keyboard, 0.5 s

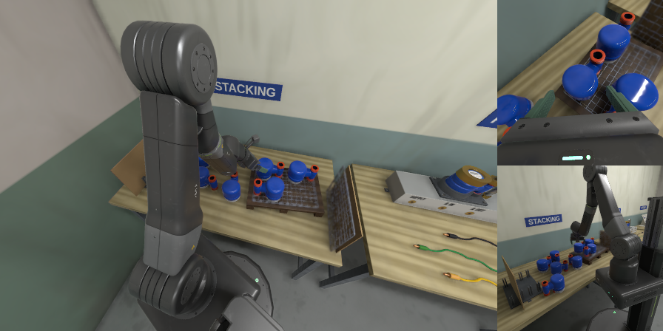R 44 581 518, 53 77 35, 55 0 -84, 100. Base. Head -53 49. Camera 751, 0 76 65, 100 0 0

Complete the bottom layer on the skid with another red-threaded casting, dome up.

> a96 f2 s61 k2 q9 j3 z5
